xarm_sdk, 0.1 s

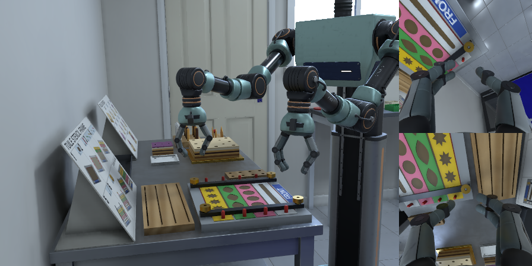R 665 -165 148, 0 0 -100, 76 -65 0, 38, tips 0 -28 145, 12 27 146, -12 27 147. L 595 175 149, 10 0 -100, -28 96 -3, 37, tips 0 28 146, 12 -26 147, -12 -27 147. Base. Camera 1436 765 450, -64 -74 -20, -75 66 -3
right.set_servo_cartesian([664.6, -165.3, 148.1, -180.0, -0.2, 49.2])
right.set_gripper_position(255)
right.move_thumb(0.0, -28.1, 145.5)
right.move_index(11.5, 26.8, 146.4)
right.move_middle(-11.5, 27.0, 146.8)
left.set_servo_cartesian([595.5, 174.7, 148.5, -178.3, 5.3, -163.7])
left.set_gripper_position(252)
left.move_thumb(0.0, 27.8, 145.7)
left.move_index(11.5, -26.4, 146.7)
left.move_middle(-11.5, -26.9, 146.7)
base.move(0.0, 0.0, 0.0)

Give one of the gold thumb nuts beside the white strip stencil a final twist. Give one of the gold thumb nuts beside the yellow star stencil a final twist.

finish()
